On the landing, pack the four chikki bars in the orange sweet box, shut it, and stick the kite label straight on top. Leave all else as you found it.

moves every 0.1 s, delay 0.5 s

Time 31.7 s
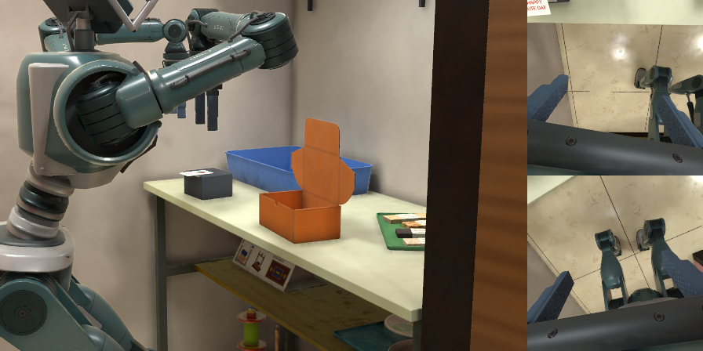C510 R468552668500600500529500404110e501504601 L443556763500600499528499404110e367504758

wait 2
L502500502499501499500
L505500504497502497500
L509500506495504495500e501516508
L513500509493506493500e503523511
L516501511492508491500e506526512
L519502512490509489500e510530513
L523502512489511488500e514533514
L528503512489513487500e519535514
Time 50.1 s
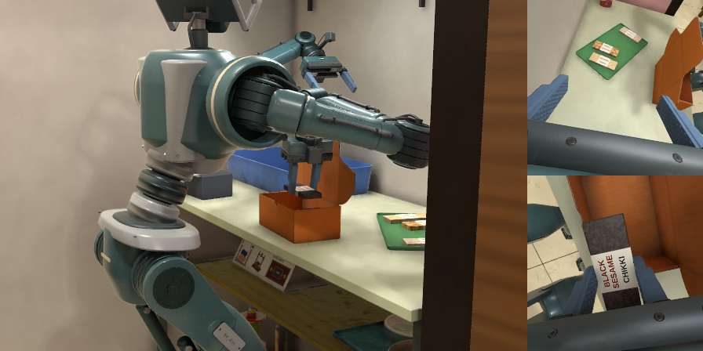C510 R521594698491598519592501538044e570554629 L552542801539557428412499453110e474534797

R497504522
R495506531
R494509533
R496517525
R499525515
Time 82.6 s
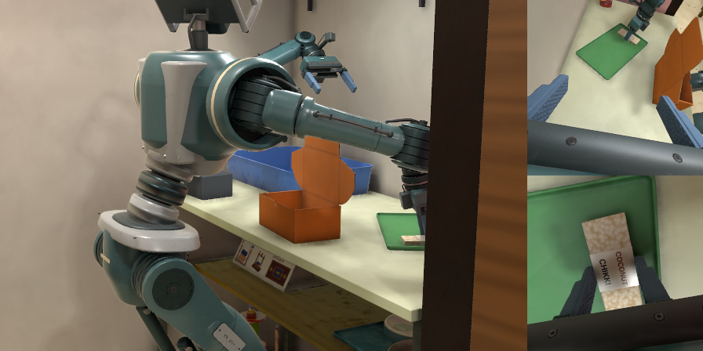C510 R593617685521598500502500400047e570552612 L552542801539557428412499453110e474535797

R473463503499482500500
R473462503500482500500
R472463502500482500500
R471464501500482500500
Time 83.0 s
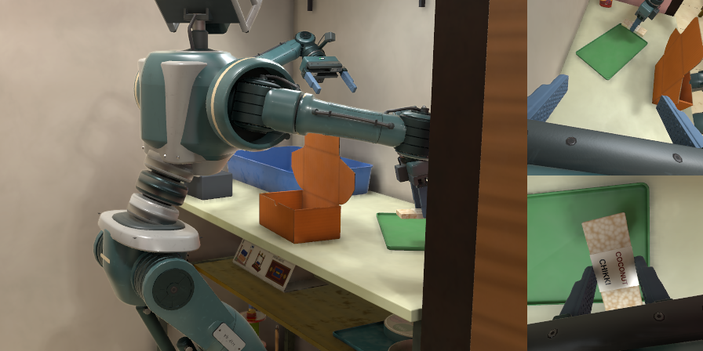C510 R588599686521598504515501401047e571544609 L552542801539557428412499453110e474535797

R469466500500481501500
R467468498499481501500
R466469497499482500500
R464470496500482500500e500483502
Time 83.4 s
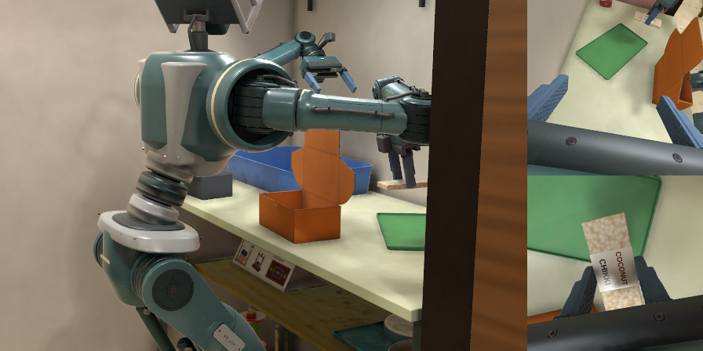C510 R578585687520598508538500408047e571539608 L552542801538557428412499453110e474535797

R463472494500482500500e499482504
R463472494500482500500e499482506
R464473494500482501500
R465475495500482501500
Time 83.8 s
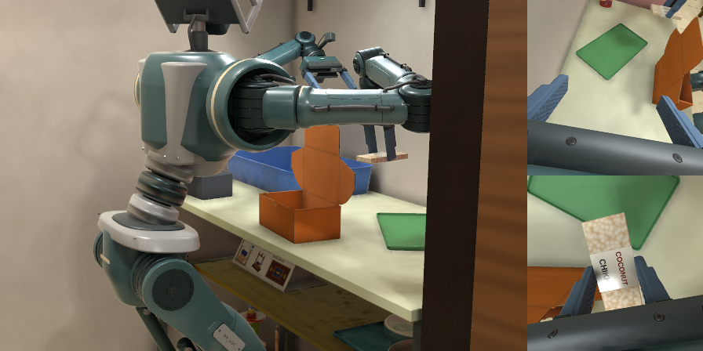C510 R562568687516598514566500424047e571531609 L552542801539557428412499453110e474535797

R466480496500482500500
R470492500500482500500
R476506504499482500500
R483521508499482501500
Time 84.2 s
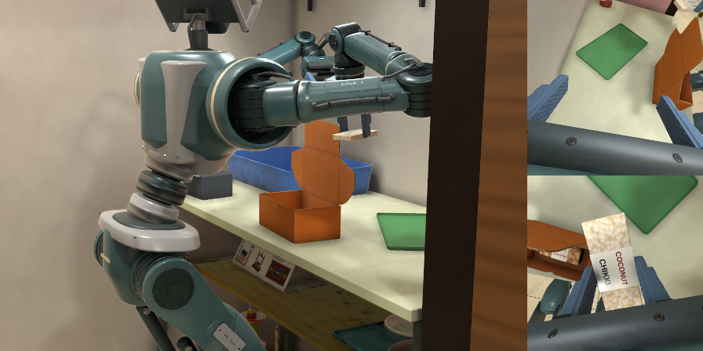C510 R546555685512598518584499445047e571524611 L552542801539557428412499453110e474535797

R487534512500482501500
R490541513501483500500
R491542513500482500500
R491543513500482500500
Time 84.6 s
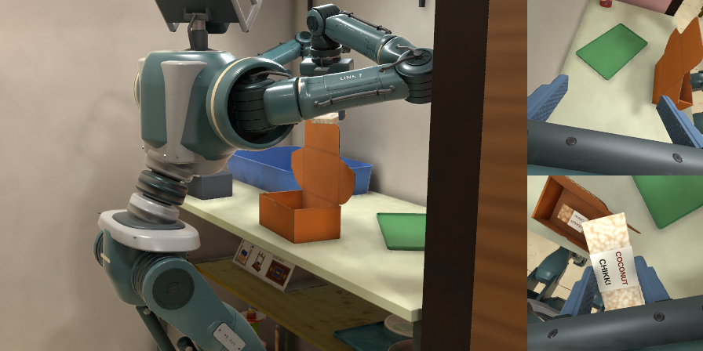C510 R532549684507598520596499470047e571521617 L551542801539557428412499453110e474535797

R490543514500482500500
R490542513501482500500
R491541513501483499500
R493535510500486499500
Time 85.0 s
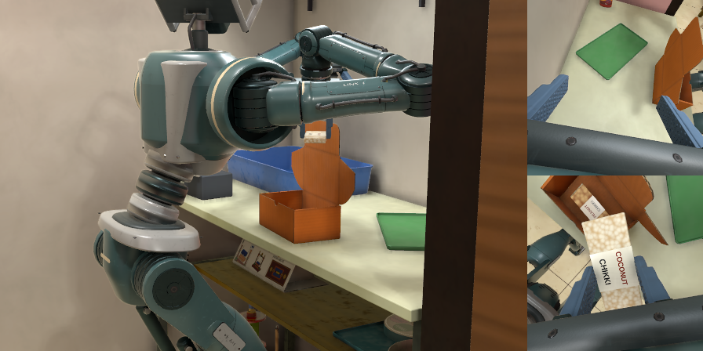C510 R527564689501598521600500497047e573532623 L552542801539557428412499453110e474535797

R494527508500489500500
R497516505500493500500
R499508502500496500500
R499503501
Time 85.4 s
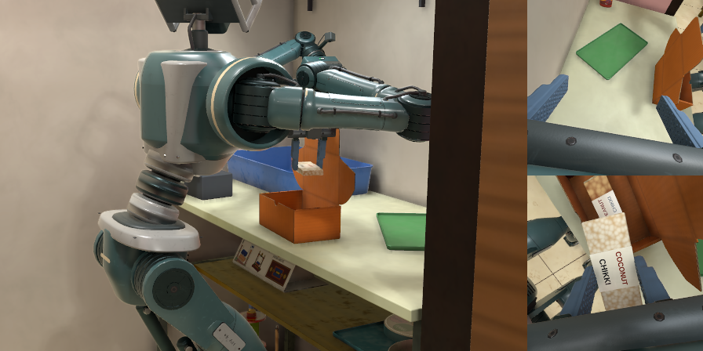C510 R523583695495598520597500525047e572545628 L552542801539557428412499453110e474535797

hold
hold
hold
R499501509
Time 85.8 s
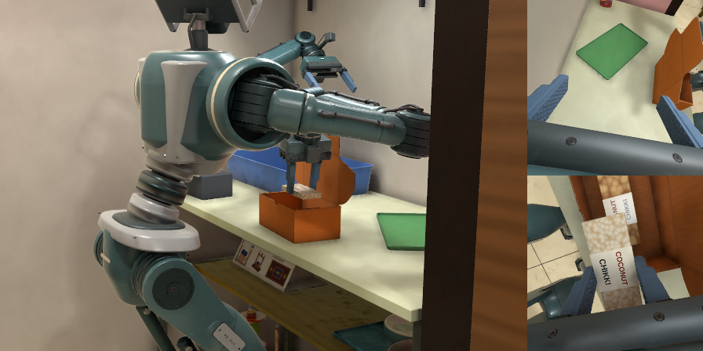C510 R520594698492598519592499539047e571550629 L552542801539557428412499453110e474535797

R498503520e498499520
R496505529e496500529
R496507533e495503530
R497514528e494506524
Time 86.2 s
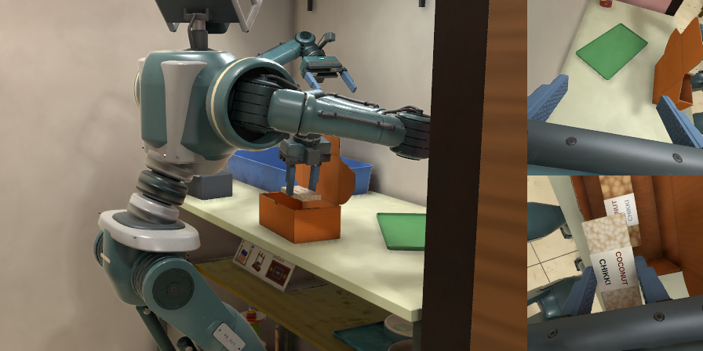C510 R520594698492598519592500540047e571550630 L552542801539557428412499453110e474535797

R498520520e494510515
R499523513
R500523508
R501518504
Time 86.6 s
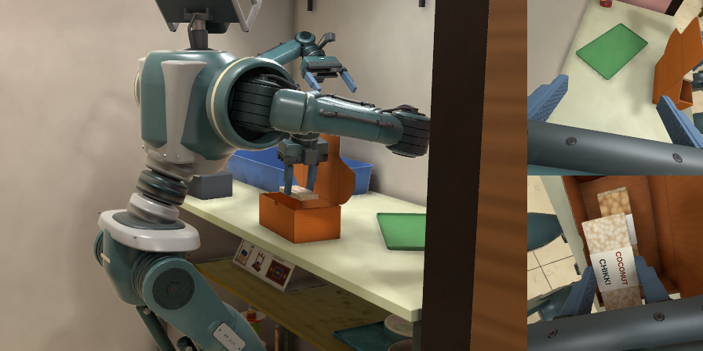C510 R519597709492598519592500540047e570551641 L552542801539557428412499453110e474535797

R501513502
R500511501
R500510500500500500510
R500506499
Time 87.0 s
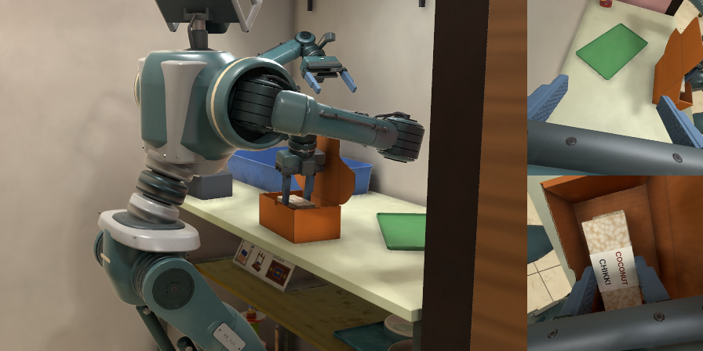C510 R518606716492598519592500540047e568556645 L552542801539557428412499453110e474535797

hold
R500500500
hold
hold
